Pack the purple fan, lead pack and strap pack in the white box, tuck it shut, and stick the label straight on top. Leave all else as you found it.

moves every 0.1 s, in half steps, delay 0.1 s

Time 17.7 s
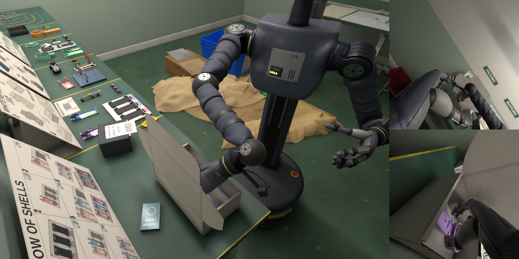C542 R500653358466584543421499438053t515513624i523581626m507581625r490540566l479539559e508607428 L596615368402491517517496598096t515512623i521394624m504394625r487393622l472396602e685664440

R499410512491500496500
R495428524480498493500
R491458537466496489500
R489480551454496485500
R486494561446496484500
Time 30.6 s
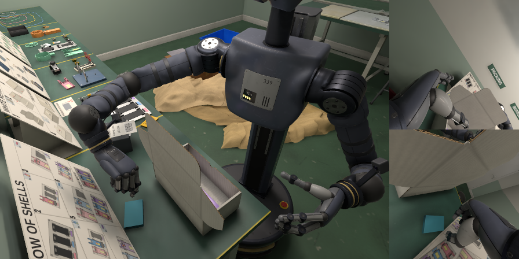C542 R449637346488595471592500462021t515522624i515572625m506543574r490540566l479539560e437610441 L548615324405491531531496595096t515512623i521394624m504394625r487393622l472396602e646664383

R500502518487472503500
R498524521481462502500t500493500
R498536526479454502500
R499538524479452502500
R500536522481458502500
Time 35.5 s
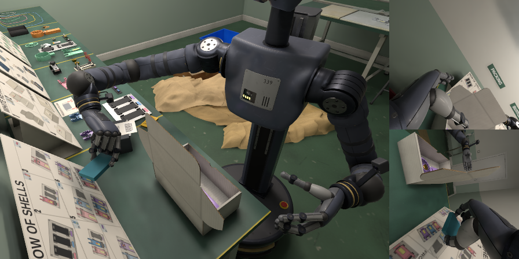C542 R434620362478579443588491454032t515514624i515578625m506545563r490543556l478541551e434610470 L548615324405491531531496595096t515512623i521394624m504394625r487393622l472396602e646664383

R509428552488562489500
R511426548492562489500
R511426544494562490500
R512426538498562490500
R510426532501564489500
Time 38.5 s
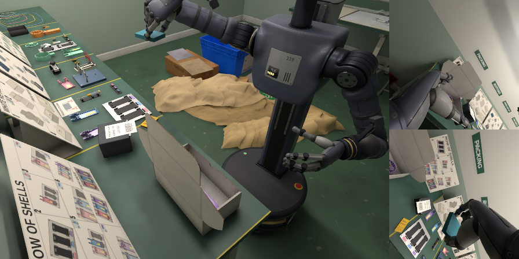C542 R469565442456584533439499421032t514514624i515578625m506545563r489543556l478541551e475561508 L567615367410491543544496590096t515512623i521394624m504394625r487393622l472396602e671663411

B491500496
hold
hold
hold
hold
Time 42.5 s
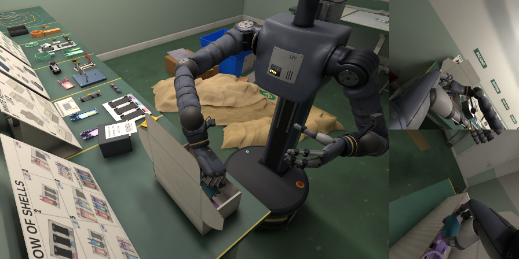C542 R507654357476592470579500439032t514514624i515578625m506545563r489543556l478541551e491609463 L568615370411491544544496590096t515512623i521394624m504394625r487393622l472396602e674663414

Rt500499500i500501500
Rt500498500i500502500
Rt500497500i500503500
Rt500496500i500504500
Rt501493500i501508500m500499505r500498504l500500503
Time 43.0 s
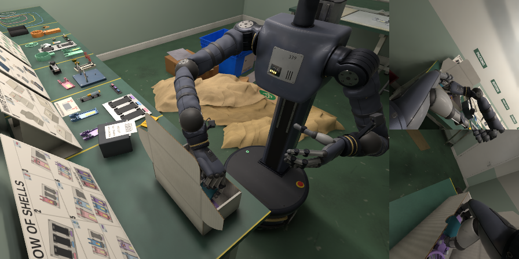C542 R507655358476592470579500439037t514511624i514581625m506545563r489543556l478541551e491610463 L568615370411491544544496590096t515512623i521394624m504394625r487393622l472396602e674663414

Rt501495500i501506500m500498507r500499503l500499503
Rm500499508r500498507l501498506
Ri500501500m500500506r500499504l501499504
Rm500500505r500500504l500500503
Rt500501500r500500502l500500502
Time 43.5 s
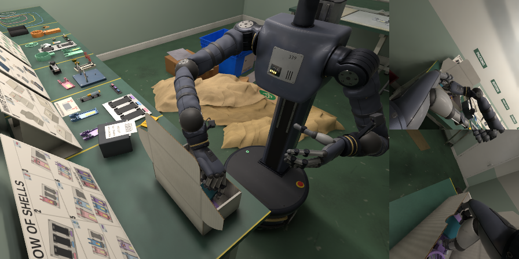C542 R507655358476592470579500439045t515505624i515588626m506544572r490541562l478540557e491610463 L568615370411491544544496590096t515512623i521394624m504394625r487393622l472396602e674663414

Rr500500502
Rr500500502
Rr500500502l501500501
R500496500r500499501
R501476498r500499501
R501452498e496472499
R500426500e494458500
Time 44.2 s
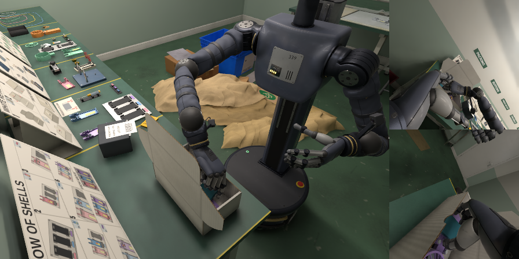C542 R507653357476592470579500439044t515506624i515588626m506543574r490540566l479540559e491609463 L568615370411491544544496590096t515512623i521394624m504394625r487393622l472396602e674664414

R497414508t500495500i500505500e490454505
R485426526496506499500t500487500i500513500l500499501e474462527
R467448548491512497500
R449470575486516497500
R438482595484520497500
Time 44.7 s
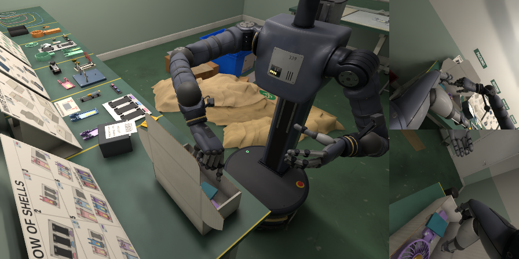C542 R504634363475591468576498435061t515495625i515600626m506543574r490540566l479539560e485600470 L569616369411491544544496590096t515512623i521394624m504394625r487393622l472396602e674664413

R435488603482522496500
R436490601484522497500e466506630
R436494601486524497500e479502630
R438496601489528496500e489500623
R440502602493534496500
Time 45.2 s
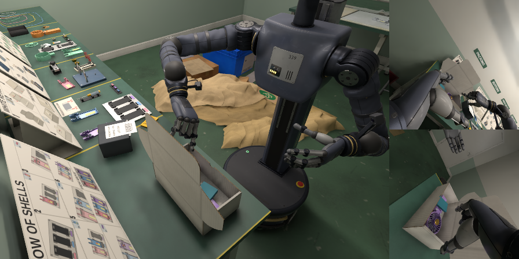C542 R488631387471587460563486424064t515493624i515601625m506543574r490540566l478539560e474602505 L568615370411491544544496589096t515512623i521394624m504394625r487393622l472396602e674663414

R440506602497538497500
R442510601499542496500
R447516600504546493500
R449524601511550491500
R449530599513554492500
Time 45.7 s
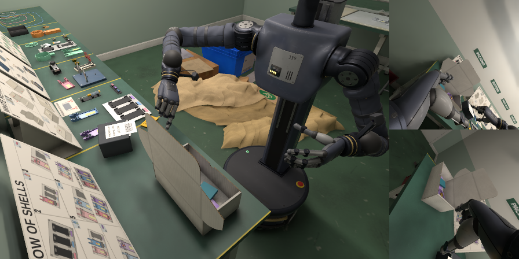C542 R470633419460587470527480406064t515493624i515601625m506543574r490540566l478539560e476602534 L568615370411491544544496589096t515512623i521394624m504394625r487393622l472396602e674664413

R450532597516558491500
R453534594518558489500
R459532583518552491500
R464526568515544493500e507490517
R476518547510530495500
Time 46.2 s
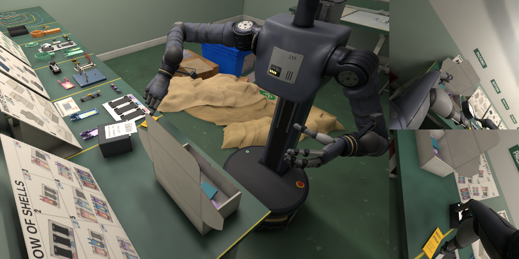C542 R457641444460592501479492402064t515493624i515601625m506543574r490540566l478539560e482601548 L568615370411491544544496589096t515512623i521394624m504394625r487393622l472396602e674664413

R486510529506518496500
R494506513
R497500503502502501500
hold
hold
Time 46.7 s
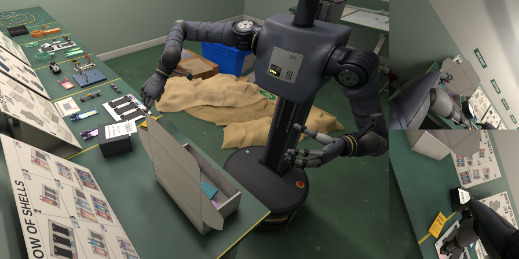C542 R453644454466593515460499408064t515493624i515601625m506543574r490540566l478539560e482599550 L568615370411491544544496590096t515512623i521394624m504394625r487393622l472396602e674664414

R491528495500504500500
R482554492500508500500
R481560494501508498500
R484550499
R489542501500502500500
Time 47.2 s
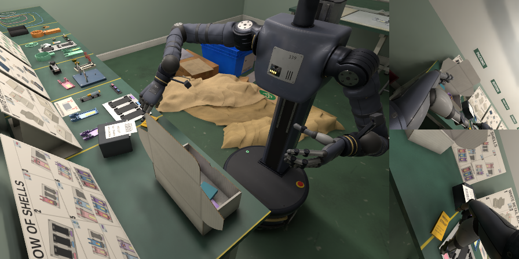C542 R450653453467593517456500410064t515493624i515601625m506543574r490540566l478539560e481602547 L568616370411491544544496590096t515512623i521394624m504394625r487393622l472396602e674664414

R492536504
R497528503
R499522502
hold
R500502500
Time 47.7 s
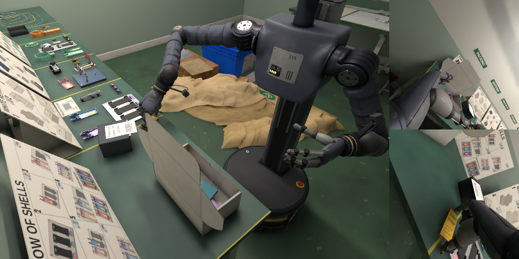C542 R448662453467593517455500411064t515493624i515601625m506543574r490540566l478539560e481605546 L568615370411491544544496590096t515512623i521394624m504394625r487393622l472396602e674664414

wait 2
Rt500509500i500493500
Rt500512500i500490500
Rt500511500i500490500
Rt500510500i500490500
Rt500501500i500499500
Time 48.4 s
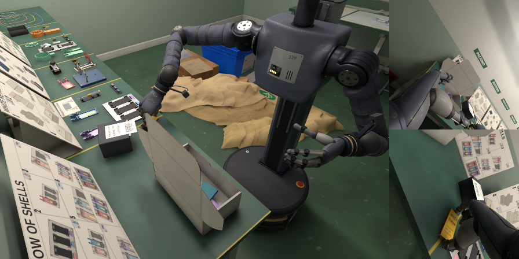C542 R448663453467593517455500411049t515503625i515591626m506543574r490540566l478539560e481605546 L568615370411491544544496590096t515512623i521394624m504394625r487393622l472396602e674664414

Rt500507500i500494500m500500499r500500499l500501499
Rt501514500i501488500m500500497r500500497l501500497
Rt501519499i501483500l501501497
Rm500500497r500500497
Rt501519499i501481500m500500497r500500497l501501497
Rm500500497
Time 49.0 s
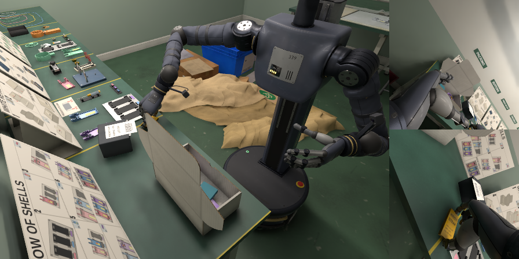C542 R448663453467593517455500411045t515506624i515590625m506543571r490540563l479540557e481605546 L568615370411491544544496590096t515512623i521394624m504394625r487393622l472396602e674664414

Rm500500497r500500497
Rm500500497r500501497l500500498
R500492500
R500476500m500500497r500501497l500500498
R500454500
